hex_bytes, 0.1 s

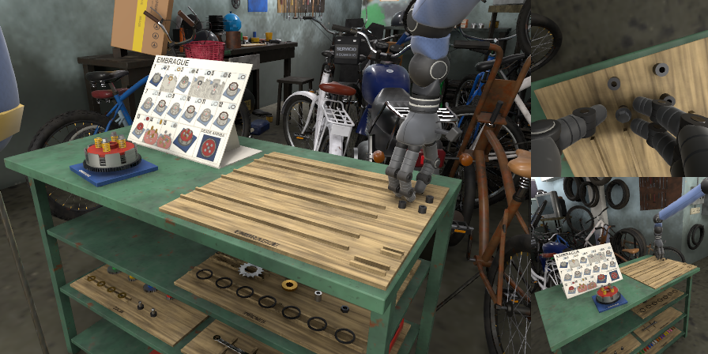R 331 370 860, 1 100 0, -81 1 -59, 31, tips 0 -28 176, 15 26 178, -15 26 178. Base. Camera 403, 0 37 93, 100 0 0

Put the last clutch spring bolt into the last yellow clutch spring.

800800800800800800CEB8008218008007E78018007E6800800800800
